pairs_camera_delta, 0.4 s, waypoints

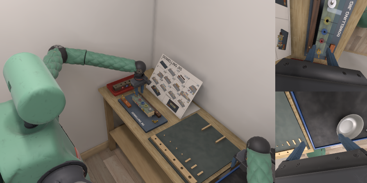R 492 387 1110, 0 77 64, 53 55 -65, 110. L 11 6 1650, 0 76 65, -83 36 -43, 34. Camera 1210, 1 -76 -65

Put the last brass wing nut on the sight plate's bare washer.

R: position x=+1 y=+0 z=+1 | L: position x=+59 y=+58 z=-69 rotation rx=+0.2 ry=-22.9 rz=-19.2
